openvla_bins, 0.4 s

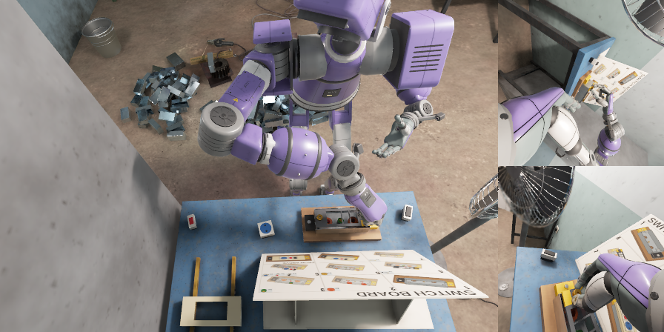R 321 137 819, 11 51 86, 71 56 -42, 7, tips 17 36 124, 23 61 124, 7 56 125, -10 43 56. L 435 -91 908, -71 -3 -71, 27 -94 -23, 96, tips 15 12 123, 21 -106 124, 4 -106 125, -13 -107 122. Base. Camera 1732, -12 -51 -86

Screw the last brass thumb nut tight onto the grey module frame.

125 128 128 128 128 128 26 124 106 137 129 137 131 128 139 133 128 128 128 128 128 128 128 128 128 255 128 128 128 128 128 128 128 128 128 128 128 128 128 128 128
